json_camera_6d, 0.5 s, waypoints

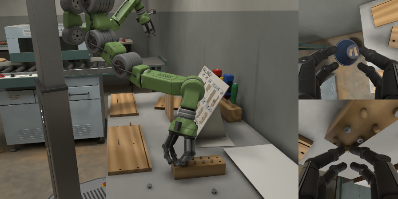R 90 209 910, -23 97 -4, 79 17 -59, 7, tips 18 -12 145, 18 11 145, -18 11 145, -18 -11 145. L 14 -443 1799, 41 72 56, 0 61 -79, 40, tips 18 28 147, 18 -28 147, -18 -27 147, -18 28 147. Base. Camera 553, -3 -95 -31
{"right": {"position": [0.090, 0.209, 0.910], "rotation": [0.565, 0.162, 0.809, 0.793, 0.166, -0.587], "gripper": 0.007, "thumb": [0.018, -0.012, 0.145], "index": [0.018, 0.011, 0.145], "middle": [-0.018, 0.011, 0.145], "ring": [-0.018, -0.011, 0.145]}, "left": {"position": [0.014, -0.443, 1.799], "rotation": [0.910, -0.327, -0.256, -0.002, 0.614, -0.790], "gripper": 0.040, "thumb": [0.018, 0.028, 0.147], "index": [0.018, -0.028, 0.147], "middle": [-0.018, -0.027, 0.147], "ring": [-0.018, 0.028, 0.147]}, "base": [0.000, 0.000, 0.000]}

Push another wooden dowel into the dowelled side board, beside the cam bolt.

{"right": {"position": [0.090, 0.209, 0.909], "rotation": [0.565, 0.163, 0.809, 0.793, 0.165, -0.587], "gripper": 0.008, "thumb": [0.018, -0.012, 0.147], "index": [0.018, 0.012, 0.146], "middle": [-0.018, 0.005, 0.147], "ring": [-0.018, -0.006, 0.147]}, "left": {"position": [0.014, -0.443, 1.799], "rotation": [0.909, -0.328, -0.256, -0.001, 0.612, -0.791], "gripper": 0.040, "thumb": [0.018, 0.028, 0.147], "index": [0.018, -0.028, 0.147], "middle": [-0.018, -0.027, 0.147], "ring": [-0.018, 0.028, 0.147]}, "base": [0.000, 0.000, 0.000]}
